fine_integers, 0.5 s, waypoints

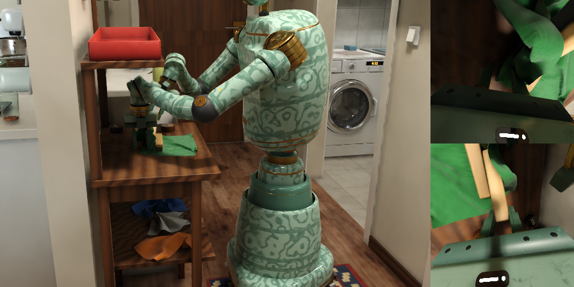R 495 -91 876, 41 4 -91, 91 6 41, 27. L 548 41 800, 0 -1 -100, -100 -1 0, 37. Base. Camera 572 1622 1324, -17 -93 -31, -98 18 0
49481,-9089,87570,19306,20601,4565,2728,54828,4076,80044,22300,-22063,62,3699,0,0,0

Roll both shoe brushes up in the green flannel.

49396,-9074,87525,19301,20650,4605,1761,54875,4031,79397,22288,-22251,145,3699,6,-6,-1
